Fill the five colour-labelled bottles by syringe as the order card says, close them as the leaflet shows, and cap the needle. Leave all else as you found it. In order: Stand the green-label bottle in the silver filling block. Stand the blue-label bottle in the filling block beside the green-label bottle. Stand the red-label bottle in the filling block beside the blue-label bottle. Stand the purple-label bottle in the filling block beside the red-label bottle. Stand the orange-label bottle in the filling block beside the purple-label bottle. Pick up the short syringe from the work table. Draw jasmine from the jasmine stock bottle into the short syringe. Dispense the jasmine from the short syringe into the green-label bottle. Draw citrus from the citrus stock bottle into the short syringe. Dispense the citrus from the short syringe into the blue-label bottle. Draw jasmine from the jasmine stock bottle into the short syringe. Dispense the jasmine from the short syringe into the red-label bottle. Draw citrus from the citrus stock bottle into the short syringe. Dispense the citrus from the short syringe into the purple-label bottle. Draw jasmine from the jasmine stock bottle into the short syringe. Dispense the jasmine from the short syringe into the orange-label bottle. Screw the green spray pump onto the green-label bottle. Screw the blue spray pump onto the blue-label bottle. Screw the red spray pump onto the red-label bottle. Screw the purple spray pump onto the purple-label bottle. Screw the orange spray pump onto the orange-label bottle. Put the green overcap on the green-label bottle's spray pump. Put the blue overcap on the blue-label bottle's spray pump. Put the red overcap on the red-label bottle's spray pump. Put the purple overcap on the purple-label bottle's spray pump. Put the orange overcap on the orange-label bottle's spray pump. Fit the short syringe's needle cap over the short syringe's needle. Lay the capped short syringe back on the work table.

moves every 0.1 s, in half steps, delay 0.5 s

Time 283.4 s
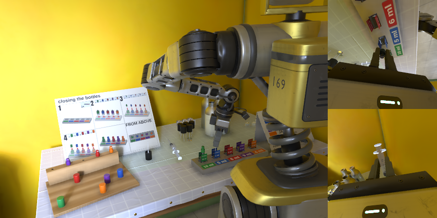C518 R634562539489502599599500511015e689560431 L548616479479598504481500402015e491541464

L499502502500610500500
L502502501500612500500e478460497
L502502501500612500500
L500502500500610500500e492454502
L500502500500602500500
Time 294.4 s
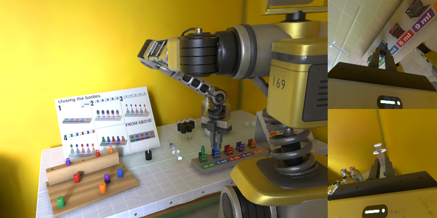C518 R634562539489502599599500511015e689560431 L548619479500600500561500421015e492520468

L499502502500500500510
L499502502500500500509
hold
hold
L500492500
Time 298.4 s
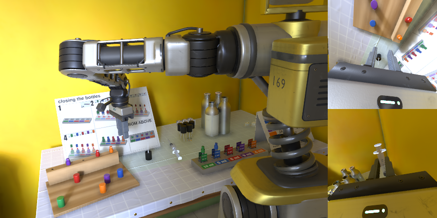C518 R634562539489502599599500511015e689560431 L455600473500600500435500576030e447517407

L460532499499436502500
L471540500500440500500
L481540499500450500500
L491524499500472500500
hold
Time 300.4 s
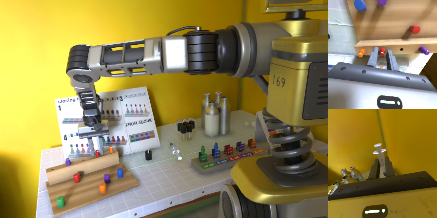C518 R634562539489502599599500511015e689559431 L430618472500600500404500473024e449522416

hold
hold
hold
hold
hold
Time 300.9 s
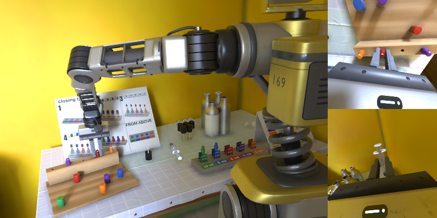C518 R634562539489502599599500511015e689559431 L430619472500600500404500473015e449522417

hold
hold
hold
hold
hold
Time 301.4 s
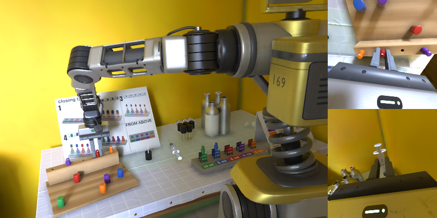C518 R634562539489502599599500511015e689559431 L430619472500600500404500473015e449522417

hold
hold
hold
hold
hold
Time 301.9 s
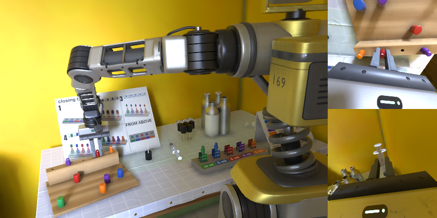C518 R634562539489502599599500511015e689559431 L430619472500600500404500473015e449522417

hold
hold
hold
hold
hold
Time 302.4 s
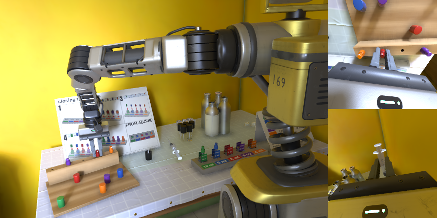C518 R634562539489502599599500511015e689559431 L430619472500600500404500473015e449522417

hold
hold
hold
hold
hold
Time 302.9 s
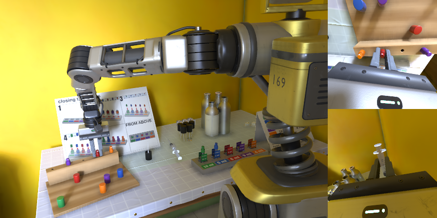C518 R634562539489502599599500511015e689559431 L430619472500600500404500473015e449522417

hold
hold
hold
hold
hold
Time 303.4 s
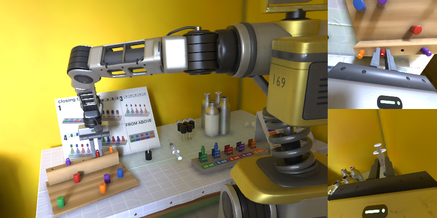C518 R634562539489502599599500511015e689559431 L430619472500600500404500473015e449522417

hold
hold
hold
hold
hold
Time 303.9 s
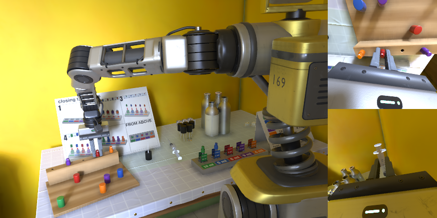C518 R634562539489502599599500511015e689559431 L430619472500600500404500473015e449522417

L500476500
L500450500
L503434499
L509430501500498500500
L532436503500490500500
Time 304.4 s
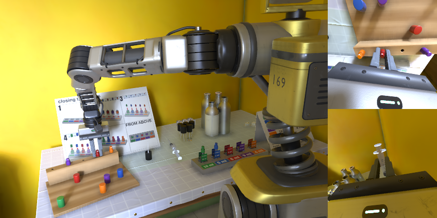C518 R634562539489502599599500511015e689559431 L430619472500600500404500473015e449522417

L559444506500484500500
L579452508500478500500
L593460510498474499500
L601468508498474499500
L603474510500474500500
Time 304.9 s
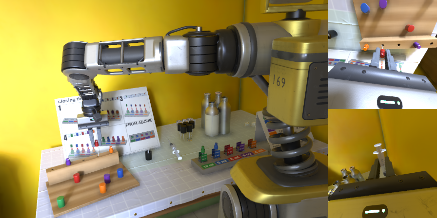C518 R634562539489502599599500511015e689559431 L431606472500600500404500473015e447518410

L603482510501472498500
Re502500501 L604488511499472497500e504490537
L604494511498472499500e508488549
L606494512500472500500e510490556
L605498509499474497500e514492561
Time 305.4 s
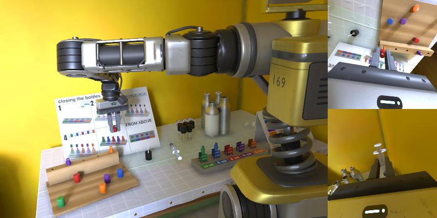C518 R634562539489502599599500511015e689559431 L452594474500600500411500454015e447516406

L605498509499474497500e520490567
L605498509501472498500
L604496511500472500500
L604496511498472499500
L605496509498472499500
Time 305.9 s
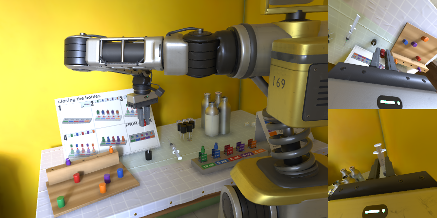C518 R634562539489502599599500511015e689560431 L481590477499600500426500433015e448514416

L607498510501472498500e556492582
L607500510501474498500
L604506511501474498500
L601514511500472500500
L601520511500472500500
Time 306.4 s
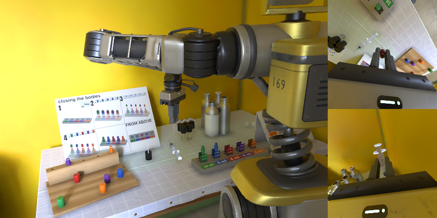C518 R634562539489502599599500511015e689560431 L510589480500600500445500416015e456512437

L600526510501472498500
L594530508501474498500e584520548
L582532508501478498500
L554534506501486498500
L527534504501494498500
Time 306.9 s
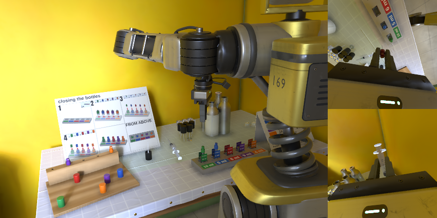C518 R634562539489502599599500511015e689559431 L541591483500600500471500404015e479514462

L507522500500498500500
hold
hold
hold
hold
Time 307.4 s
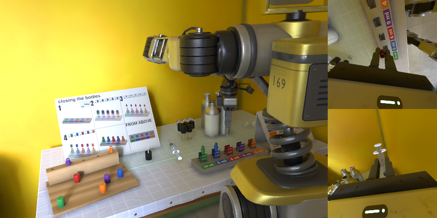C518 R634562539489502599599500511015e689560431 L561599485500600500489500401015e495520470

hold
L502510501
L502520501
L500526500
L500528500
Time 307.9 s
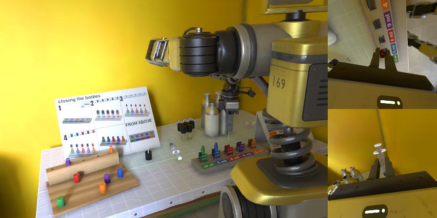C518 R634562539489502599599500511015e689559431 L562602485500600500490500400015e496521470

L500534500
L500542500
L502542501
L500536500
L500526500
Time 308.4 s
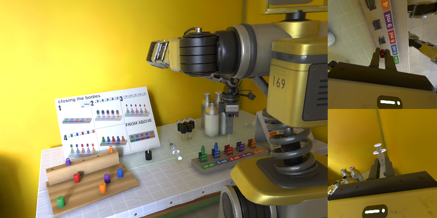C518 R634562539489502599599500511015e689560431 L563605485500600500490500400015e497524470

L500516500501506498500
L500508500500546500500
L498510499500588500500e507488505
L501506503500606500500
L499502502500608500500
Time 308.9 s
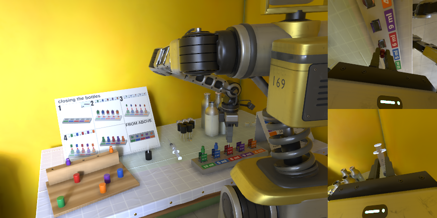C518 R634562539489502599599500511015e689560431 L563616485500600500490500400015e499530470

L500502500500608500500
L500502500502610501500
L500502500502610501500e511486505
L500502500500610500500
L502502501500610500500
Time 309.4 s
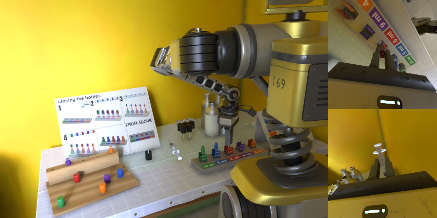C518 R634562539489502599599500511015e689560431 L563618485501600500440500420015e501529470

L502502501500610500500
L502502501501610498500
L502502501501610498500e509486504
L502502501500610500500
L502502501500610500500
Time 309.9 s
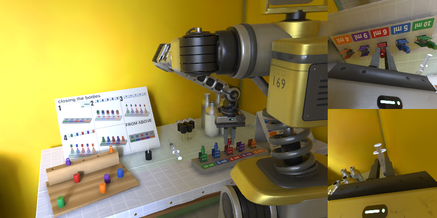C518 R634562539489502599599500511015e689559431 L563619485500600500401500510015e503526471

L503502499501610498500
L501502498501610498500
L503502499500610500500
L503502499500610500500
L501502498498612499500e506492502
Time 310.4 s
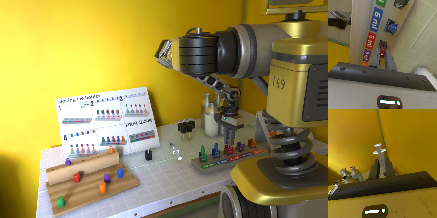C518 R634562539489502599599500511015e689560431 L563619485500600500458500591015e505523472

L501502498498612499500
L501502498500610500500
L501502498500610500500
L501502498500610500500
L499502497500610500500
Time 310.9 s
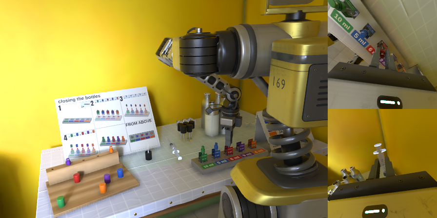C518 R634562539489502599599500511015e689560431 L563619485499600500556500583015e506521473

L499502497500610500500e506490502
L499502497499610502500
L501502498499610502500
L500502500500602500500
L498502499500564500500
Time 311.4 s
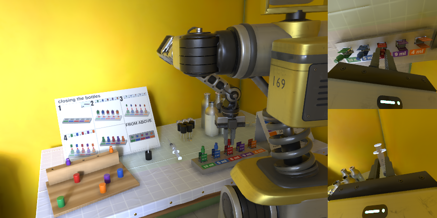C518 R634562539489502599599500511015e689560431 L563619485500600501600500493015e507520473

hold
hold
hold
hold
L500502500498500499510
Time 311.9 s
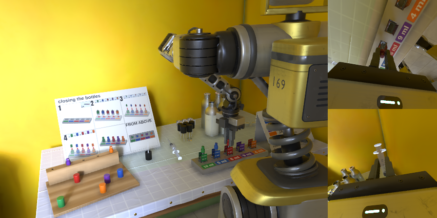C518 R634562539489502599599500511015e689560431 L563619485500600501547501412015e508518473

L500502500498500499507
hold
hold
L500498500500498500500
L500498500500464500500
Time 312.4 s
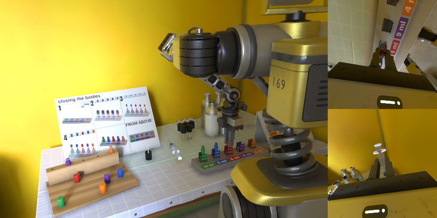C518 R634562539489502599599500511015e689560431 L563619485500600501538501407015e508518473

L500498500500420500500
L500498500499398502500e500500500
L502498501500392500500
L502500501500392500500
L500500500500392500500
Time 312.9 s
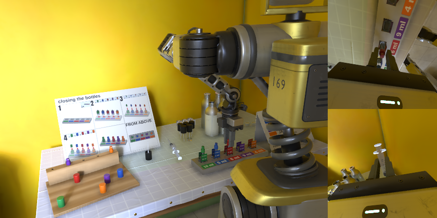C518 R634562539489502599599500511015e689560431 L563619485501600500541500409022e508518473

L500500500500392500500e500500500
L500500500500392500500
L500498500500392500500
L500500500500392500500
L500500500500392500500
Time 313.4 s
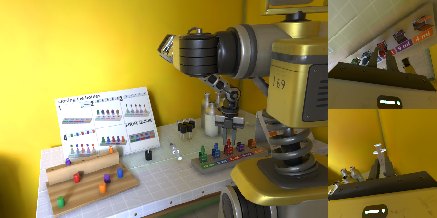C518 R634562539489502599599500511015e689560431 L563619485500600500596500472022e507519473

L500500500500392500500
L500500500501392498500e494504498
L500500500501392498500
L500500500500394500500
L502500501500392500500e498508499
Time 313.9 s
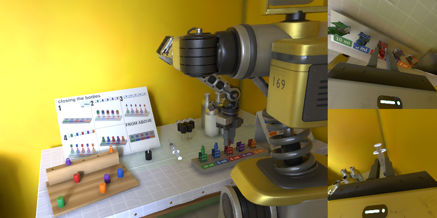C518 R634562539489502599599500511015e689560431 L563619485500600500574500567022e506521473

L500500500500392500500
L500500500500392500500
L500500500500392500500e494504498
L500500500500392500500
L500500500500392500500
